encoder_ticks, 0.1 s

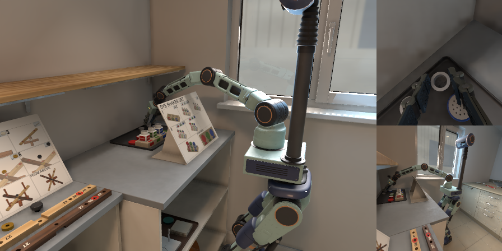R joints 24 66 14 50 -38 28 35, 824 -309 44, 56 -33 -76, -50 -86 0, 36. Torso joints 340. Base. Camera -112 1197 534, 38 -88 -28, -92 -40 1
2326,2797,2202,2617,1620,2368,2442,36,340,0,0,2048

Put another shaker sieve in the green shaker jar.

2290,2730,2148,2711,1611,2341,2525,33,340,0,0,2048
